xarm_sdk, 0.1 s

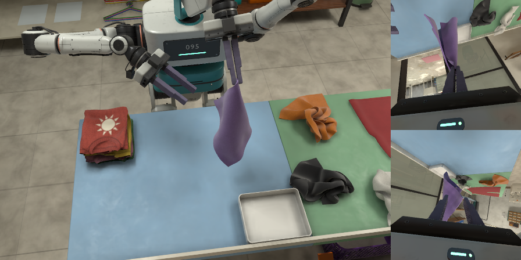R 386 -44 260, 56 73 -40, -81 58 -6, 49. L 486 82 408, 75 7 -65, 2 99 14, 4. Base. Camera 1165 -114 1115, -60 7 -80, 13 99 -1
right.set_servo_cartesian([386.0, -44.3, 259.9, -171.2, 66.2, -117.8])
right.set_gripper_position(326)
left.set_servo_cartesian([486.5, 81.6, 407.9, 168.0, 48.2, 169.7])
left.set_gripper_position(26)
base.move(0.0, 0.0, 0.0)

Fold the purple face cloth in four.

right.set_servo_cartesian([391.4, -14.2, 262.8, -171.3, 66.7, -123.4])
left.set_servo_cartesian([486.3, 81.6, 408.4, 168.0, 48.2, 169.7])
left.set_gripper_position(41)
base.move(-0.1, 0.0, 0.0)
